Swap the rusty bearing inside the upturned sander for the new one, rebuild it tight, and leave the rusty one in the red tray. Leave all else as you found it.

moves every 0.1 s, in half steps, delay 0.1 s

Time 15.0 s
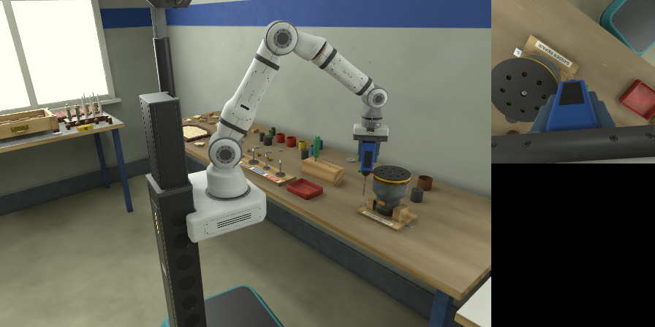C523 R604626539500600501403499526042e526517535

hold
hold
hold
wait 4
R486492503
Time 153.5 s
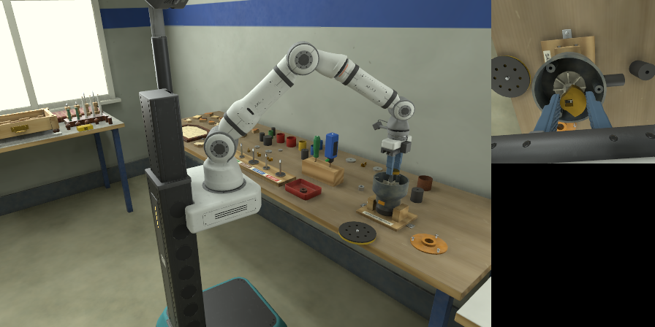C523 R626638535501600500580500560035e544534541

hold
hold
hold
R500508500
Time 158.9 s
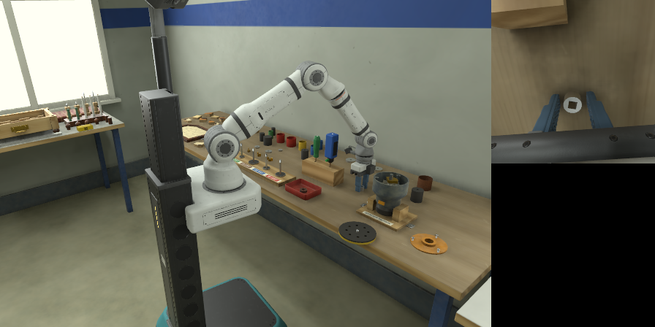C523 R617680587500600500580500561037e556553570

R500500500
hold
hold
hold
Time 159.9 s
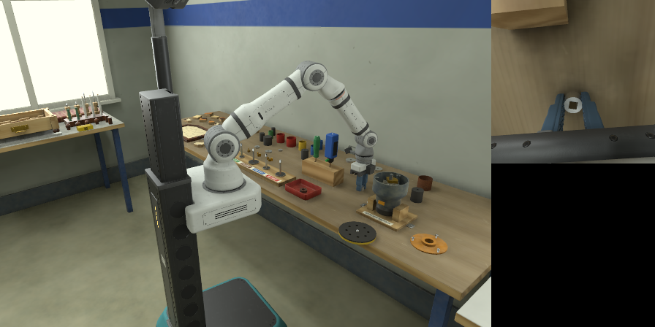C523 R617677587500600500580500561022e554550569

R498454501
R500472500
R500490500
hold
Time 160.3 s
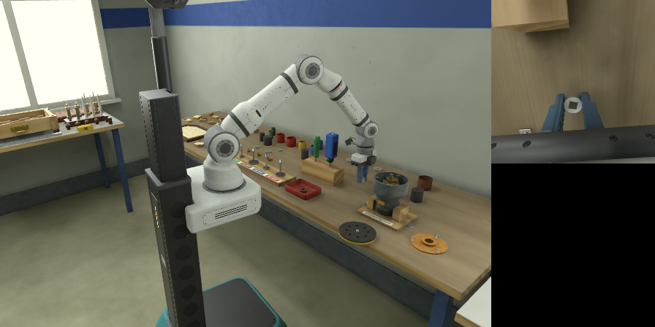C523 R617670587500600500580500561022e552546569

hold
R502484487500498500500
R504466471500496500500
R506440451500492500500
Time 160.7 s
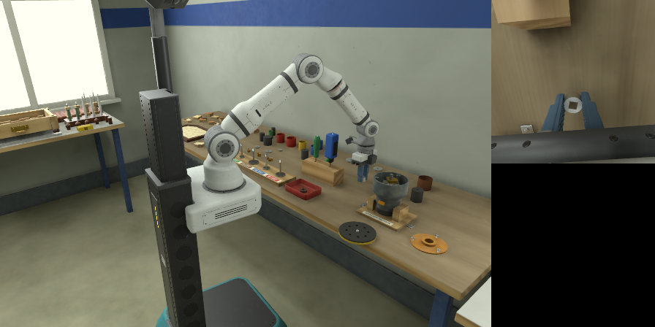C523 R617666584500600500579500562022e550544567

R509422435500488500500
R510408426500486500500
R512406419500486500500
R512410415498486501500
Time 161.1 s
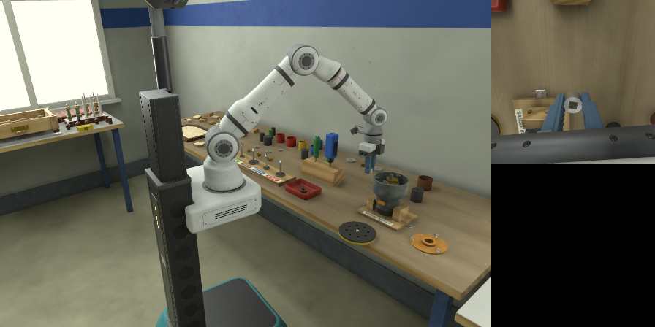C523 R619648569501600500572499569022e544535557

R513418406498486501500
R516434397500486500500
R516452390500486500500
R516474397498490501500
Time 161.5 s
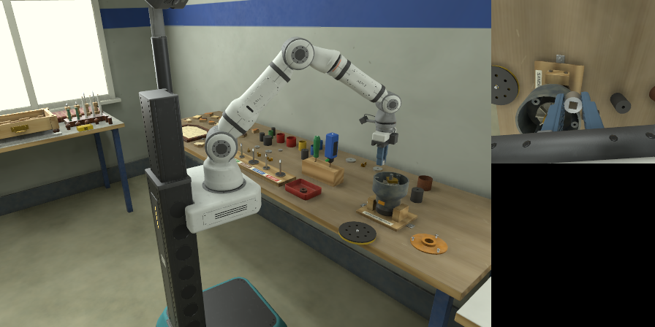C523 R622633547500600500565500576022e540530547

R513492412498492501500
R508512444
R505524473500498500500
R502520493
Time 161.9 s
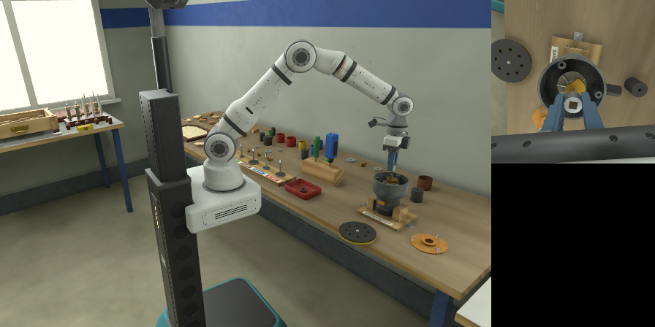C523 R624635534500600500562500579022e542532541

hold
hold
R500498500
R502502499
R499510498499500498500
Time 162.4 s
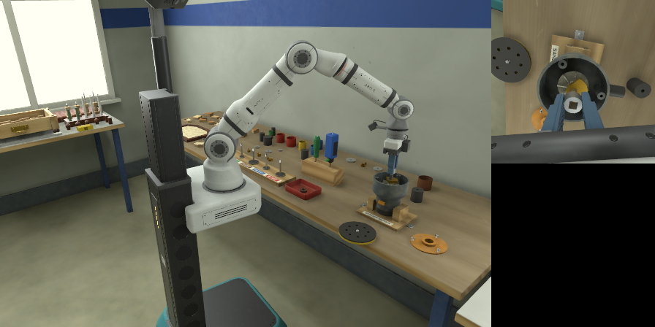C523 R625636534500600500561500579022e543533541

R499518498
R500512500
hold
R500500500
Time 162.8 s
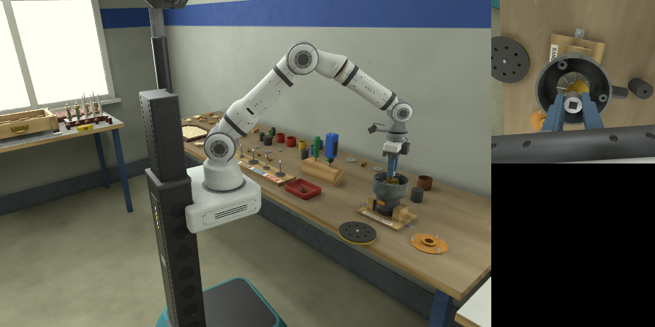C523 R625638534501600500561500579022e543533541

hold
R500502500
R500510500
R500516500
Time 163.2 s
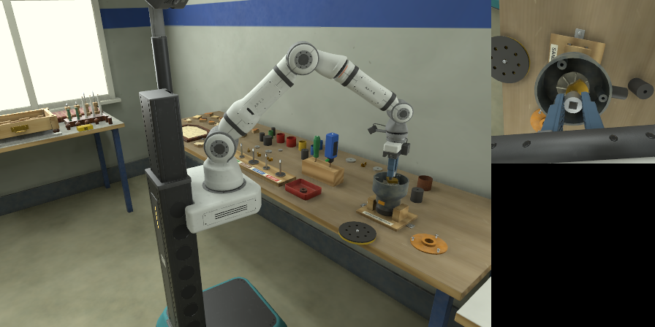C523 R625639534501600500561500579022e544534541

R500512500
hold
hold
R499502503
R497500503
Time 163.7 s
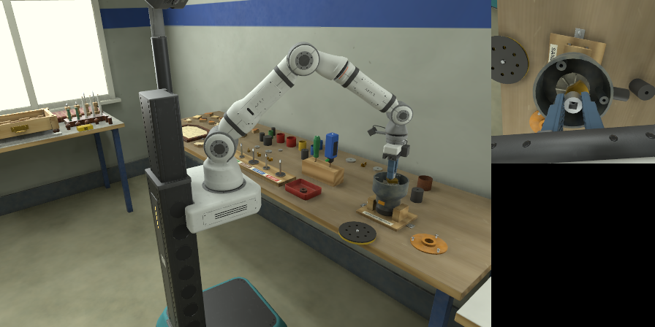C523 R625640534501600500561500579022e544534541

hold
R498500501
R500502500
hold
R500502500
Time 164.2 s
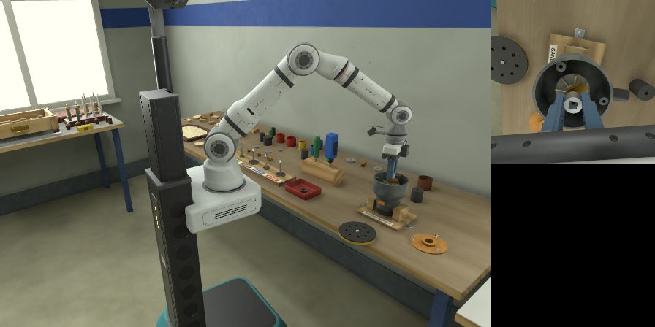C523 R625641534501600500561500579022e544534541

hold
hold
R499506498
R499512498
R499510498
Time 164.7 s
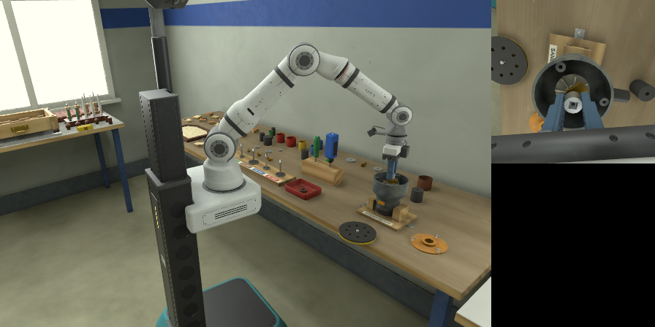C523 R624642534500600500561500579022e545535541

R500504500
hold
hold
R500500500500500500512
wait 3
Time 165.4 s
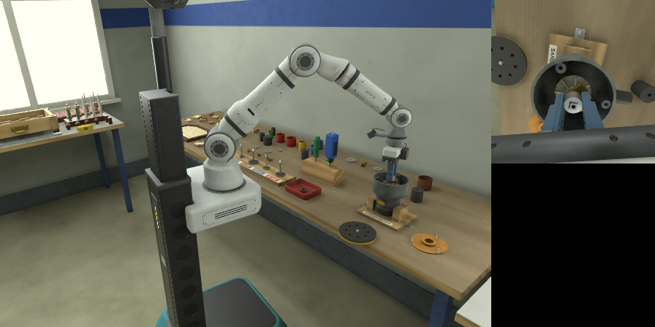C523 R624643534501600500561500579022e545535541

hold
hold
hold
hold
R500476500
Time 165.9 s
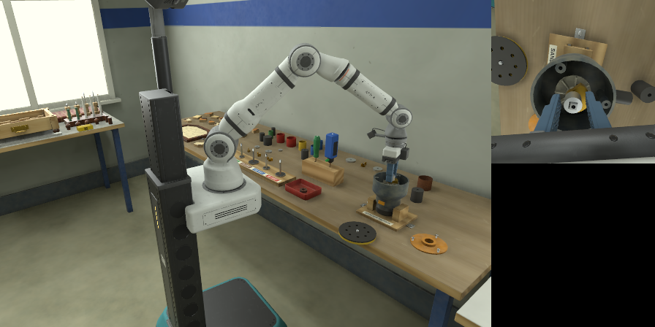C523 R624643534501600500561500579034e545535541

R501452497500502500517
R505438485500508500500
R511444466500518500500
R525470434500538500500
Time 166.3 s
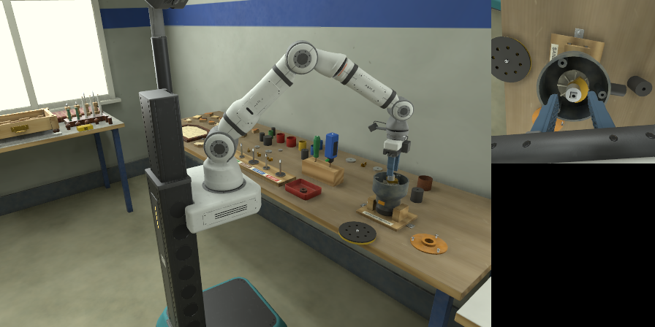C523 R625633532501600500565500576049e542532540

R537502406500556500500
R540534399502566499500
R537554408502572499500
R531566421500576500500
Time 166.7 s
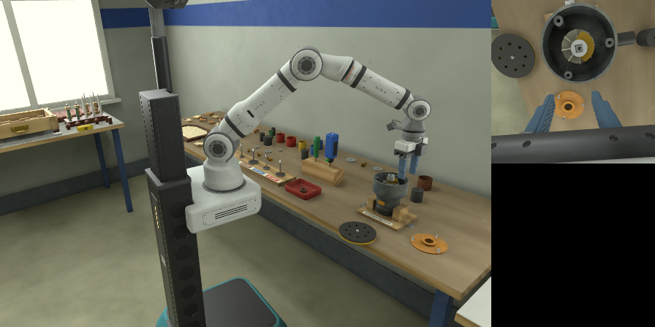C523 R633635513501600500590499543051e549542530

R529572428498576501500
R527578433500576500500
R524580436500574500500
R523578439500570500500
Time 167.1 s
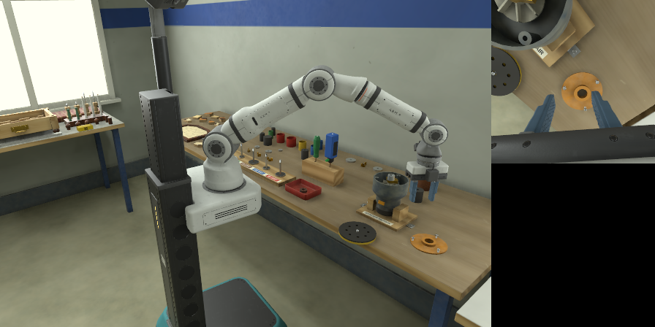C523 R639651498500600500599500487051e558557521

R522574448500562500500
R513566466500542500500
R507554483499522498500
R502530495
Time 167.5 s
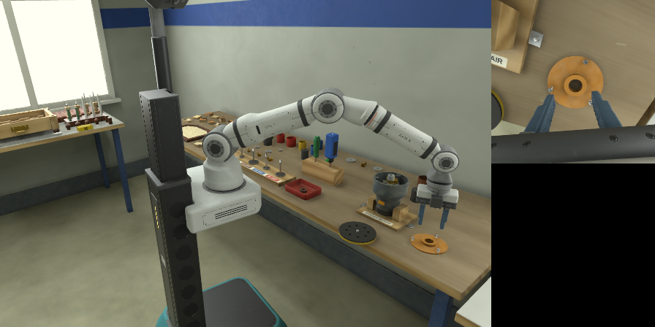C523 R642667488499600500587501451051e562570516

hold
hold
hold
R501520502
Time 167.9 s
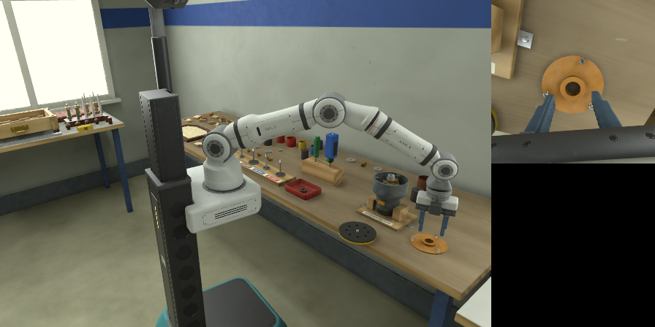C523 R642669488500600500586500449051e562570516

R501540502
R501550502
R502542499
R500526500
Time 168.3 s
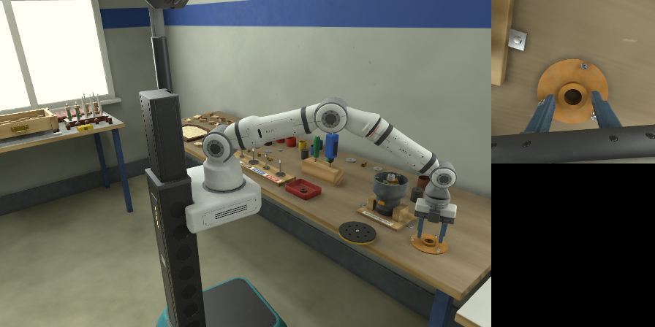C523 R642678488500600500586500449051e564576515

hold
hold
R500498500500500500497
R500500500500500500496
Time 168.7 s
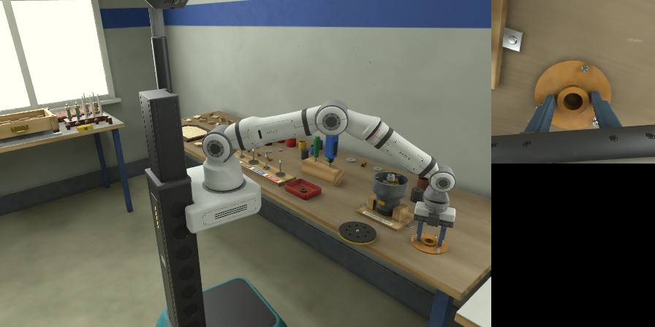C523 R642679488500600500586500449050e565576515

R500500500
R500500500500500500497
hold
R500500500500500500497
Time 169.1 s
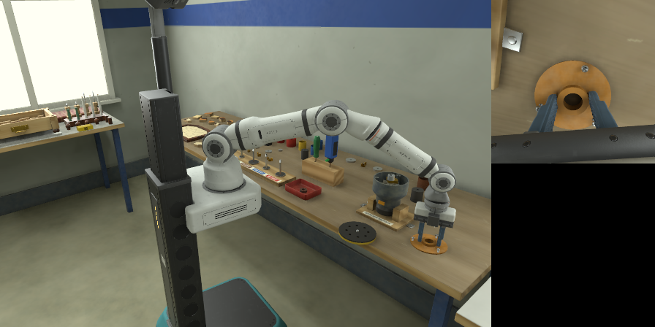C523 R642680488500600500586500449044e565577515

R500498500
R500498500500500500497
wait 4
R500496500500500500496
R500492500
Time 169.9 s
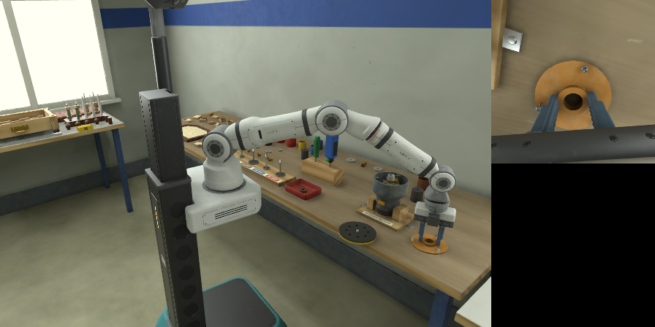C523 R643679488500600500586500449040e565577515

R500488500
R498486501
R498476501
R499466498
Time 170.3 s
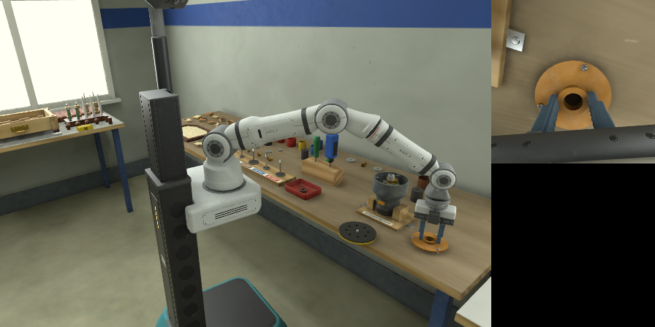C523 R642676488500600500586500449040e564574515

R499460498
R500464500
R498476501
hold
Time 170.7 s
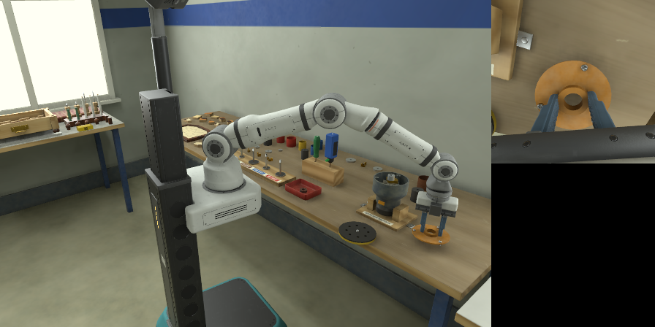C523 R642669488500600500586500449040e563570516

R500500500
hold
hold
hold
R499480503
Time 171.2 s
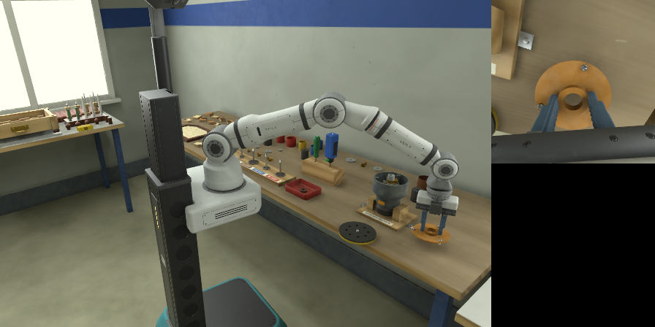C523 R643669488500600500586500449040e563570516

R498458505
R494428508
R494408513
R490396525
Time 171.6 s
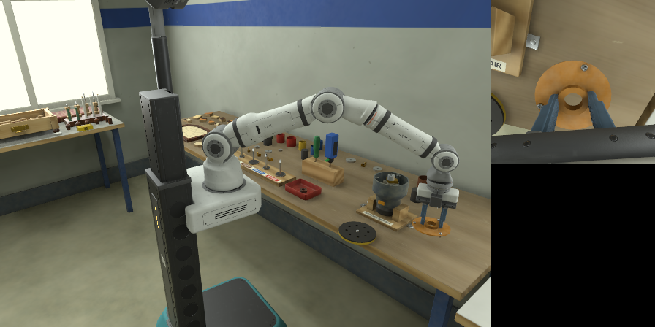C523 R642658489500600500586500449040e559562518

R484398538
R477410555
R471426572
R465448587
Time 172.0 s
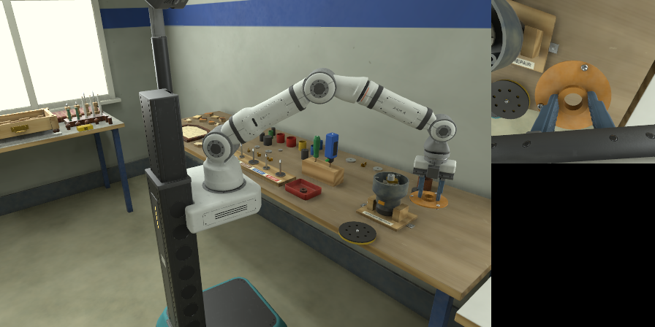C523 R638638499500600500586500449040e552547525

R462468596
R460486601
R460492601
R463496592502500499500
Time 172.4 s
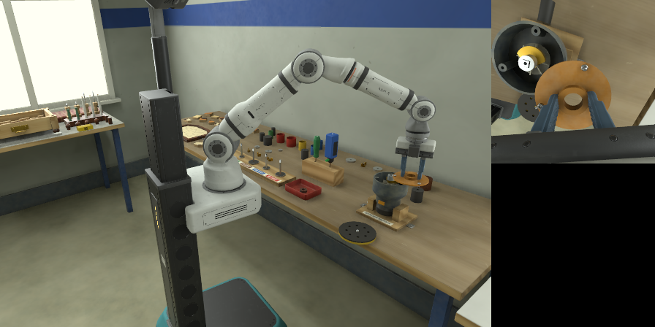C523 R630632520500600500586500449040e544535536

R470500577
R481514547
R491524522
R498520507
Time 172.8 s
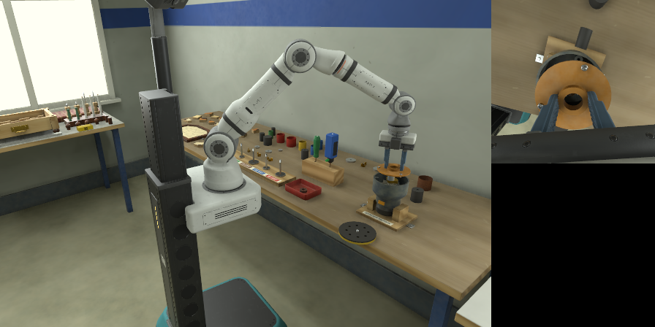C523 R625633534501600500586499449040e542532541

hold
R500498500
hold
hold
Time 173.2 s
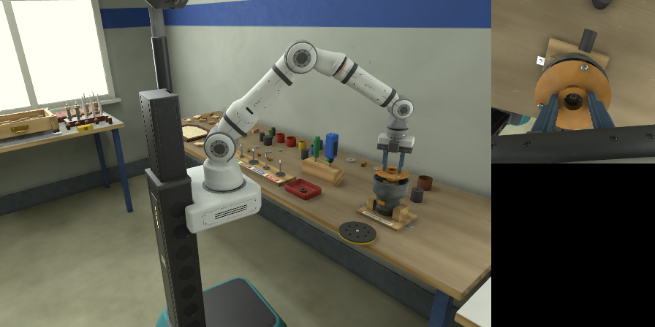C523 R625635534501600500586500449040e542532541

hold
R499508498
R502516499
R502518499
R500514500
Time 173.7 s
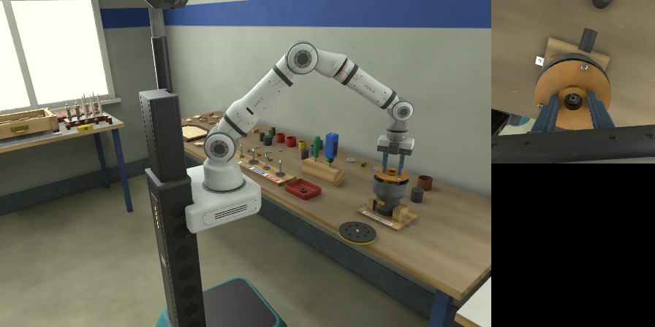C523 R625638534501600500586500449040e543533541

hold
hold
hold
R500502500
R500504500
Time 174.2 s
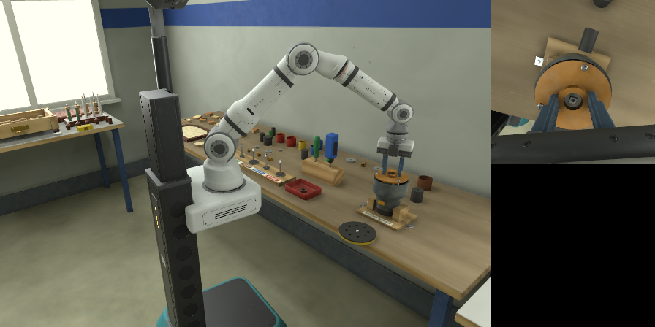C523 R625639534501600500586500449040e543534541

R500504500
R500502500
hold
R500500500
hold
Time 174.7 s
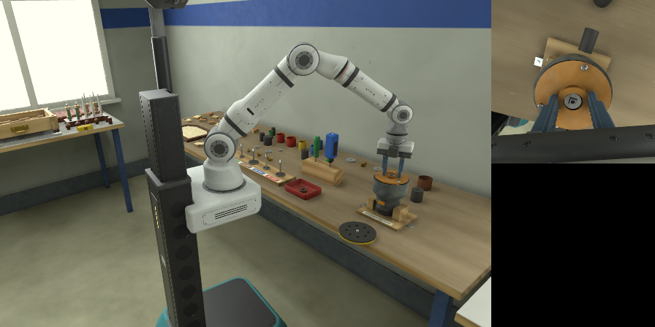C523 R625640534501600500586500449040e544534541

hold
R500502500
hold
R498502501
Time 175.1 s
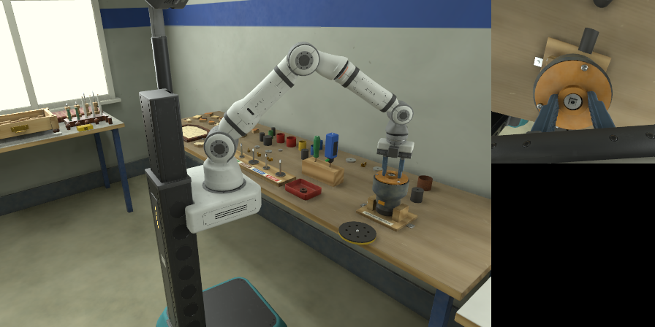C523 R625640534501600500586500449040e544534541

R498500501
hold
hold
R500502500
R498504501
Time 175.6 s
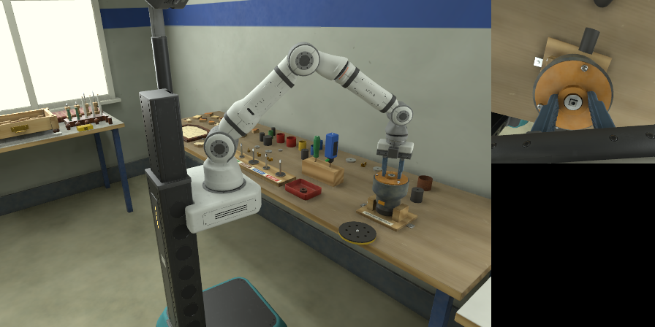C523 R625641534501600500586500449040e544534541

R500504500
R499504498
hold
hold
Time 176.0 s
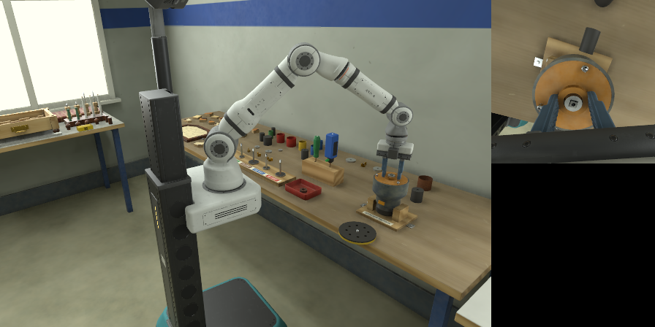C523 R625641534500600501586500449040e544535541

R500502500
hold
R500502500497500499510
R500500500
hold
R500498500
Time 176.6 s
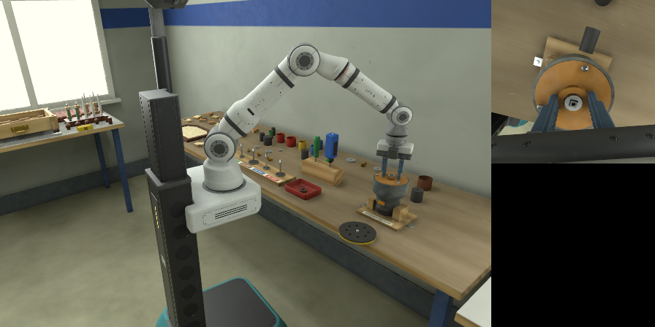C523 R625641534501600500586499449047e544534541

hold
hold
hold
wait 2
R500480500
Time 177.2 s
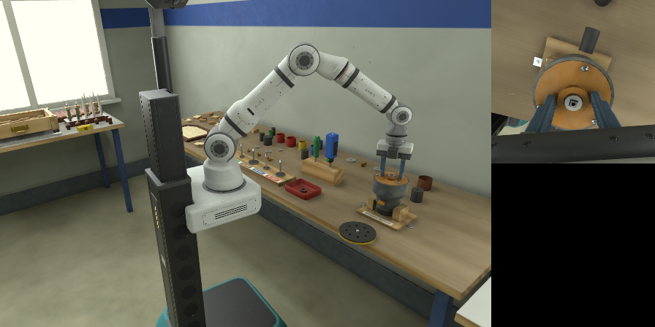C523 R625641534501600500586499449050e544534541

R498458501502502499512
R492442513502514499500
R485440529500530500500
R478454546500550500500
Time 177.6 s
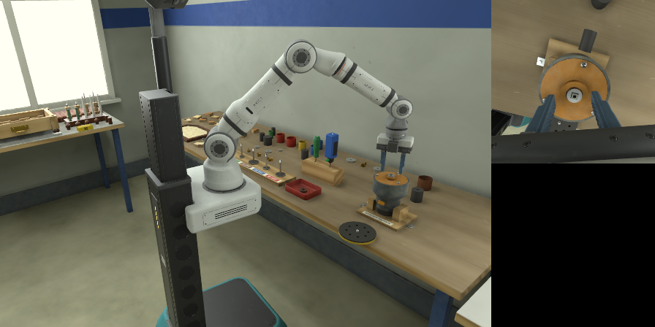C523 R624632536501600500582499443058e539529543

R472472559501564502500
R468480565501570502500
R469482566501570502500
R469480566500572500500
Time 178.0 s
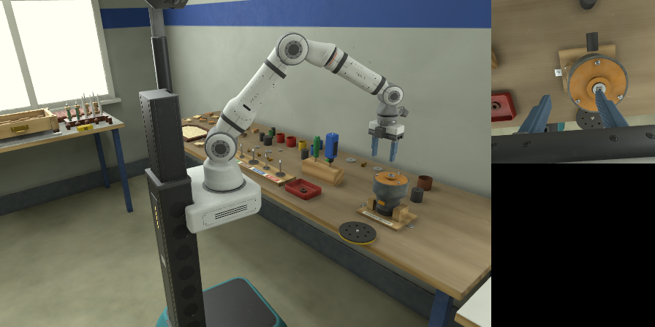C523 R618626549501600500547499412062e533525548

R469482566502572499500
R469482566502572499500
R466482565501572502500
R467482567501572502500
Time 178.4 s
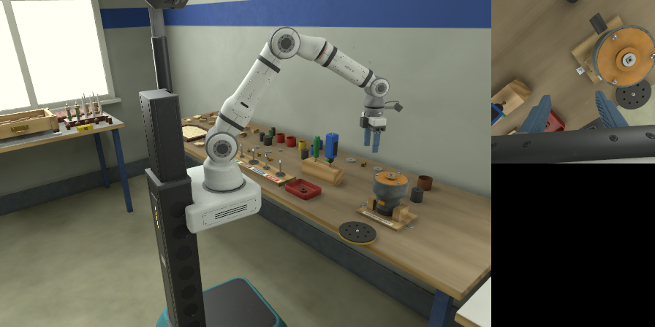C523 R611622563501600499496499400062e527521554

R469480568503574501500
R466480572503574501500
R461484580503570501500
R453488595500564500500
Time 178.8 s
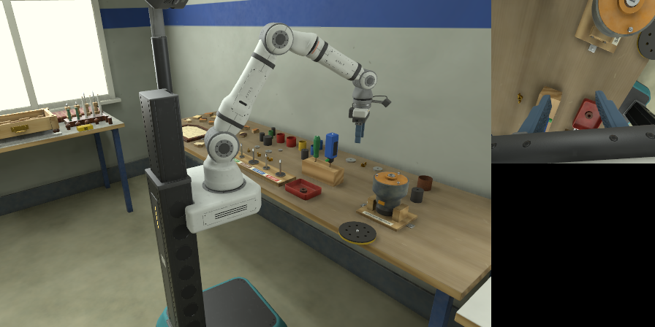C523 R604618579500600500445500417062e521518559

R447490608500554500500
R447496612501534502500
R450504605503514501500
R461506582502504499500
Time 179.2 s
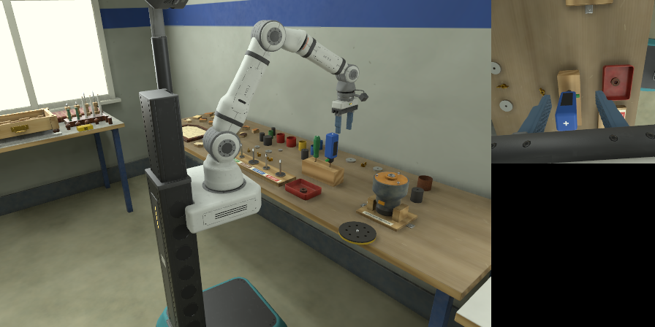C523 R593616602500600499421500439062e516517567

R473504554
R488502526
hold
hold
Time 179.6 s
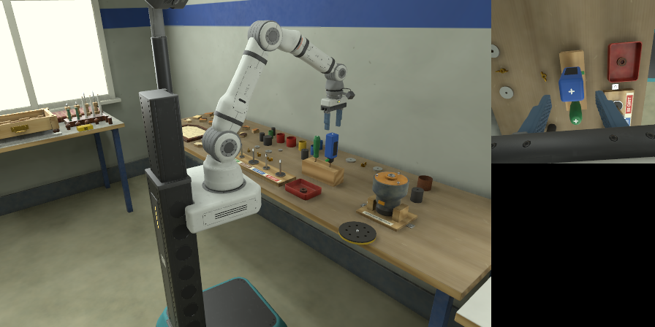C523 R589617612500600500420500440062e515517570

hold
R501522497
R501552497
R502588499
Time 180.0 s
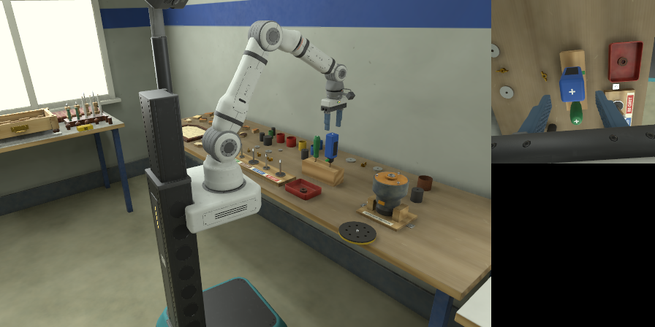C523 R589621611500600500420500440062e517518571

R503608501
R502596499
R500566500500500500460
R497532499500500500460
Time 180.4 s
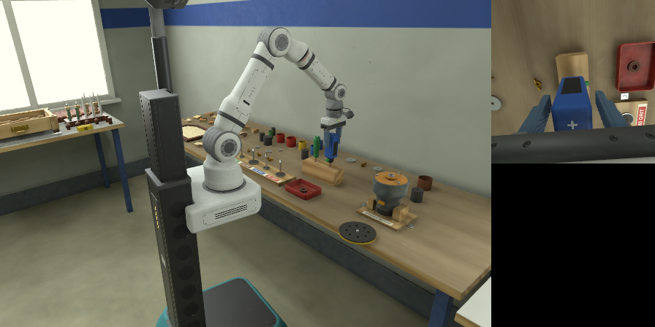C523 R589641611500600500420500440062e525524576

R498510501500500500460
R500500500500500500460
R500498500500500500460
R500498500500500500490
